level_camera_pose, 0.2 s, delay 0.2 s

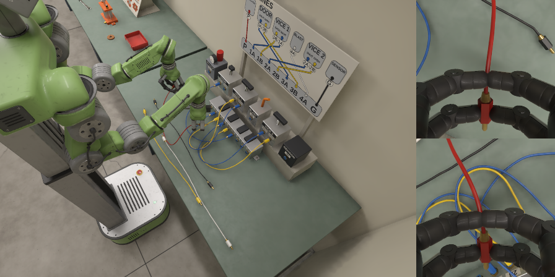R -27 915 656, 0 100 0, 0 0 100, 0, tips 18 -7 129, 18 2 129, -18 11 129, -18 -13 129. L -164 915 878, 0 100 0, -90 0 44, 0, tips 19 7 130, 18 -5 130, -18 -11 130, -18 12 130. Base. Camera 1049, 2 84 54, 100 -2 0
R493729414500600500500500600000t500500500i500500500m500500500r500500500 L459729470500600500410500544000t500500500i500500500m500500500r500500500 B500500500

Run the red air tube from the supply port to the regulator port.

Rt501517487i500474477m500475481r500527481 Lt500482485i500528475m500527479r500473479 B492565500
